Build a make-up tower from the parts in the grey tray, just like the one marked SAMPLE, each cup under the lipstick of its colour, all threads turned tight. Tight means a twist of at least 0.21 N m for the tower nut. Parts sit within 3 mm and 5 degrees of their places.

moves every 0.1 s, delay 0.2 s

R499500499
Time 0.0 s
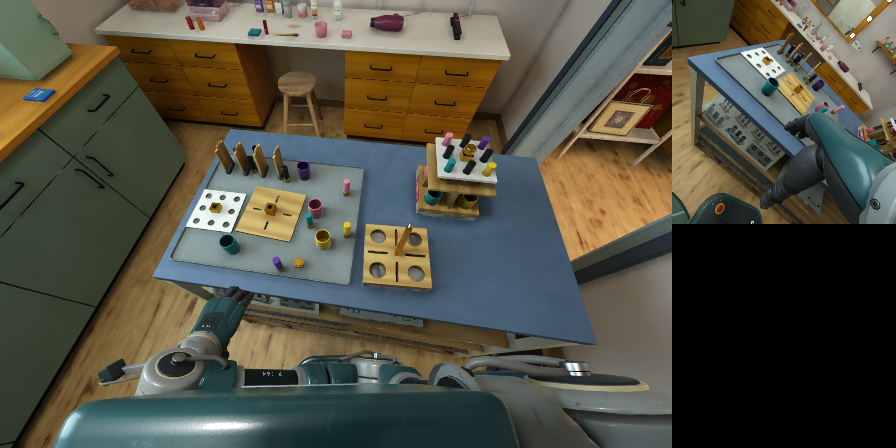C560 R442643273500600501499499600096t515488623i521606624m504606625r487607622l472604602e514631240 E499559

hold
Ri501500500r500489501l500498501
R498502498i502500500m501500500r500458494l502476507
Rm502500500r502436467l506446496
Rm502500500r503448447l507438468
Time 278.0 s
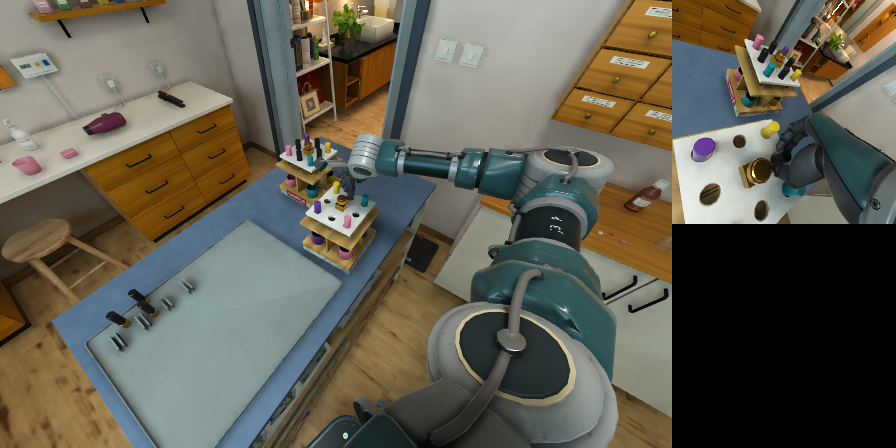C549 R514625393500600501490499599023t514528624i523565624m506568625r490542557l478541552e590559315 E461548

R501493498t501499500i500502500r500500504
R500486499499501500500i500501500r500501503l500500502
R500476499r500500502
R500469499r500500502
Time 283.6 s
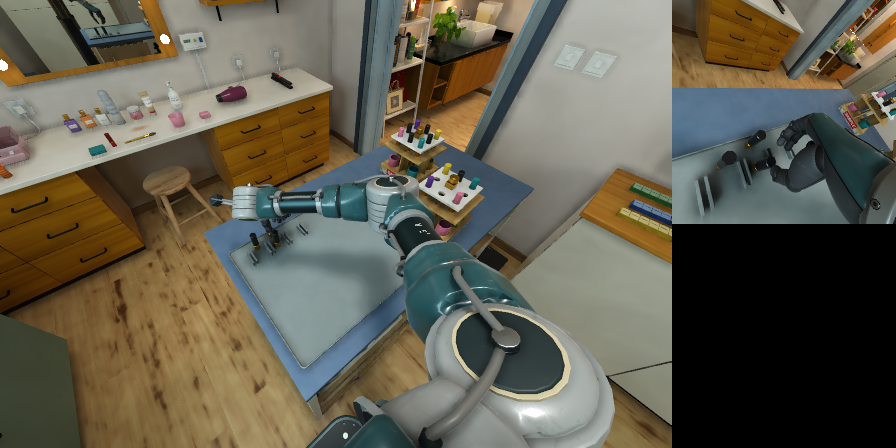C549 R456651381500600500522500598030t515524624i524569625m507570625r490540566l479539560e535583329 E461548

R489496483
hold
R488497483
R487501481
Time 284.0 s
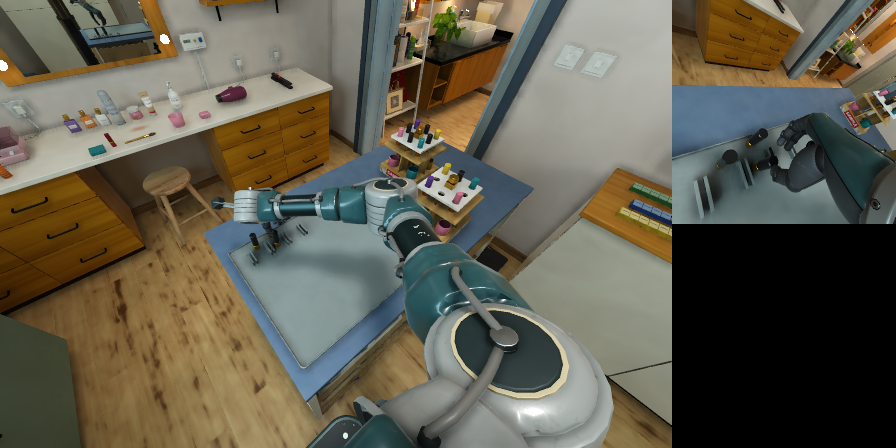C549 R456652381500600500522500598030t515524624i524569625m507570625r490540566l479539560e535583328 E461548

R485506478
R486510478
R487511481499495503500t500502500i500498500m500498500
R488507483t500507500i500493500m500492500
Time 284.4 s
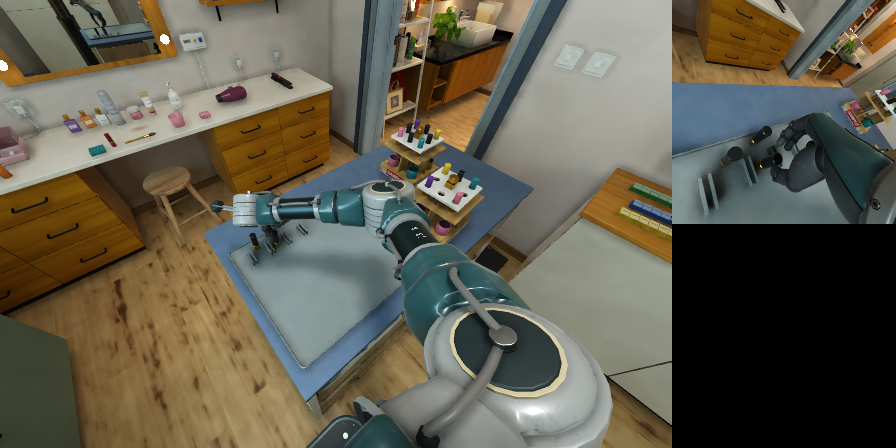C549 R454656380500600500522500598030t515524624i524569625m507570625r490540566l479539560e533585328 E461548

R489501483t500508500i500491500m500491500
Rt500504500i499499500m500498500
Rt500499500i500499500m500499500
Ri500496500
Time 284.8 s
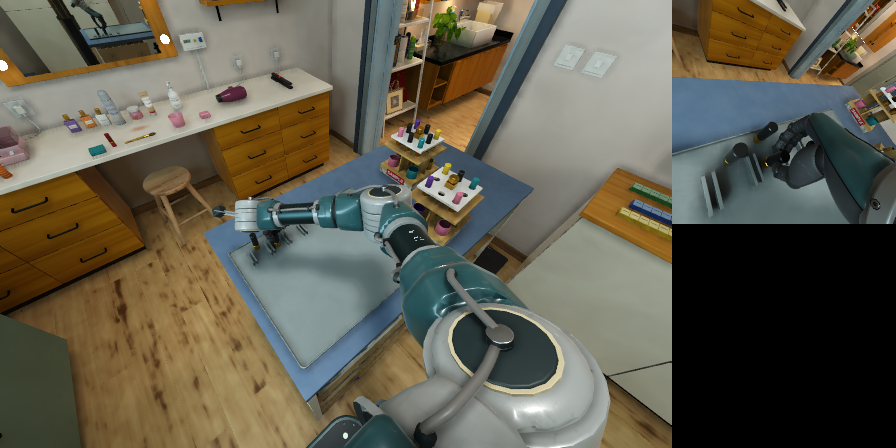C549 R454659380499600500522500598018t515531624i523563625m507564625r490540566l479539560e533586327 E461548

Rt500506498i500496499m500496499r500500499l500500499
Rt501514496i499493498m499493497r500500497l500500497
Rt500503500i500498500m500496500r500500501l500499500
R488495482t500502500i500498500m500497499r500500501l500500501
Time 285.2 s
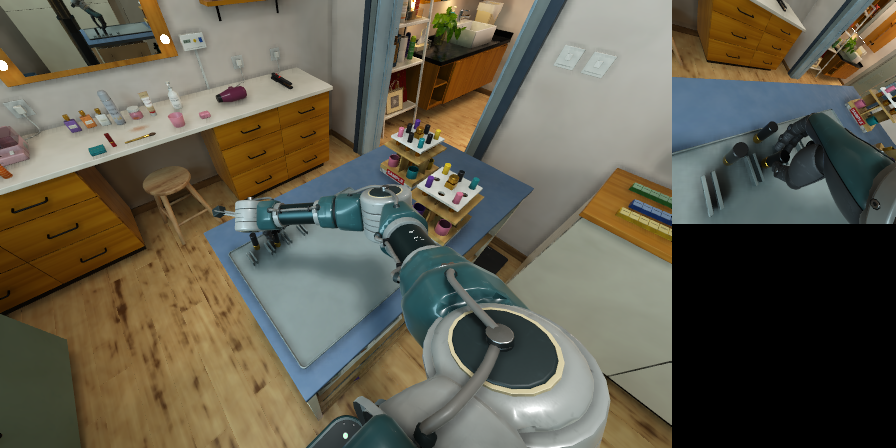C549 R454659380499600500522500598014t516532623i524560624m506562625r490540565l479539558e533586327 E461548

R487495481t500509498i499495499m500494498r500500499l500500499
Rt501518494i498493497m499492496r500500497l501500497
Rl501501497
Rt501518494i499492497m500490496r500500497l501501498
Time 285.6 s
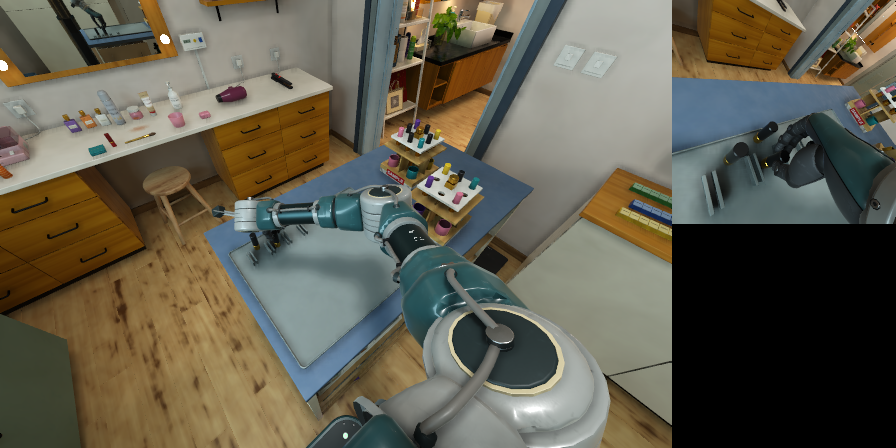C549 R454659379499600500522500598012t516533624i523558625m506561625r490540564l479539557e533586327 E461548

Rt501517494m500490496r500500497l500500498
R489492482l500500498
R489485483r500500497l500500498
R493476486
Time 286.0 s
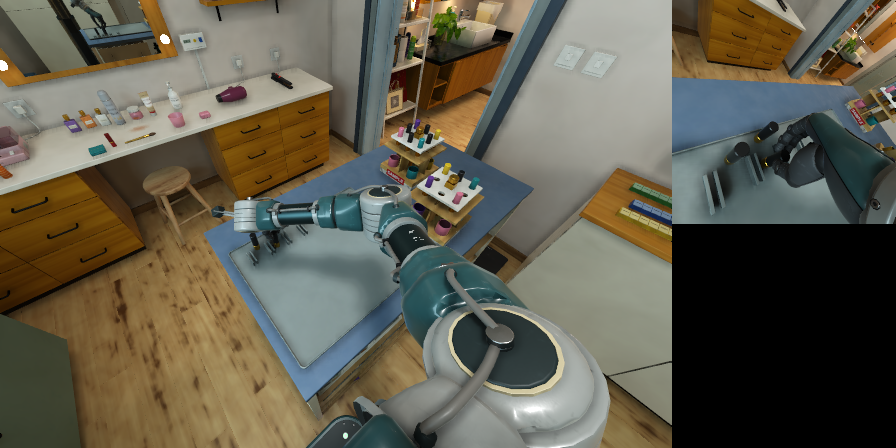C549 R454658379499600500522500598011t516533624i524558624m506561625r490540560l479540554e533586327 E461548

R501467491499495501500r500501497l500501498e486488503
R513465497499494501500e495486505
R525470505e505488504
R533477509499493501500t500517494r499501499l500501499e509491503
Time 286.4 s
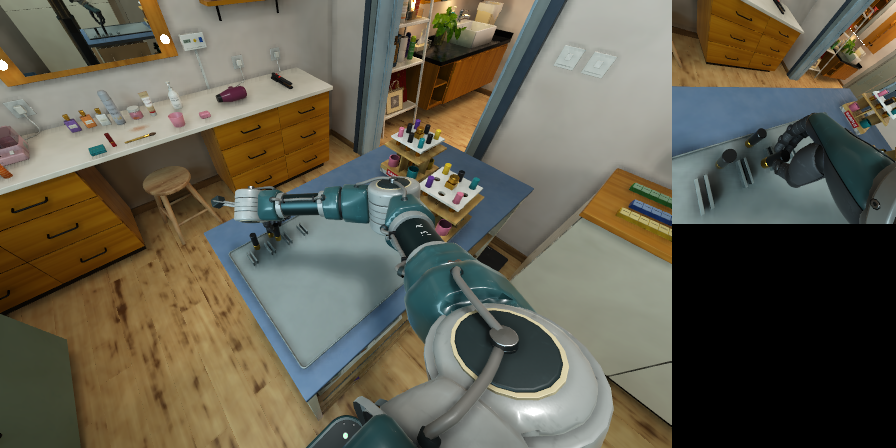C549 R461646383499600500521500598011t516533623i524557624m506561625r490541557l478541552e539580329 E461548

R536480513500493501500e510492502
R537481514500494501500e508493501
R537482514500494501500r500501499e507494500
R537481514499494501500
